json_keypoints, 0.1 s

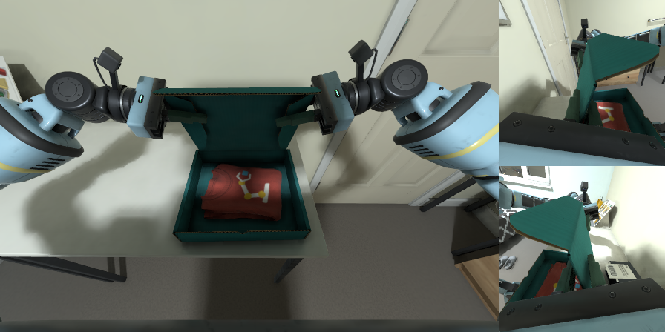R 541 -65 232, -2 96 -26, 93 11 35, 23. L 544 100 233, 9 -98 -20, -93 -1 -38, 9. Base. Head 0 49. Camera 231 0 424, 66 0 -75, 0 -100 0
{"right": {"points": [543.3, -181.2, 263.8, 521.6, -67.8, 224.6, 561.3, -63.1, 239.8]}, "left": {"points": [532.8, 217.1, 257.0, 530.3, 99.9, 227.5, 557.2, 100.2, 238.4]}, "base": [0.0, 0.0, 0.000], "head": [0.000, 0.850]}

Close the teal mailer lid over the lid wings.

{"right": {"points": [549.0, -179.2, 268.3, 516.4, -70.0, 222.7, 564.0, -60.5, 240.7]}, "left": {"points": [532.9, 216.6, 257.0, 531.5, 99.5, 228.1, 554.7, 99.5, 237.6]}}
